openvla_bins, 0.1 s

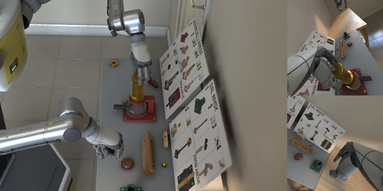R -110 193 1443, -5 73 68, 100 4 2, 17, tips 15 28 134, 17 74 135, 6 47 80, -11 43 71. L -22 -78 1839, -6 72 69, -39 -65 65, 62, tips 12 -12 134, 26 -90 136, 7 -90 135, -11 -44 71. Camera 1397, 5 -73 -68

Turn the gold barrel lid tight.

128 128 128 128 128 128 40 128 128 128 128 128 128 128 128 128 128 128 128 129 128 128 129 102 102 155 128 128 128 128 128 128 128 128 128 128 128 128
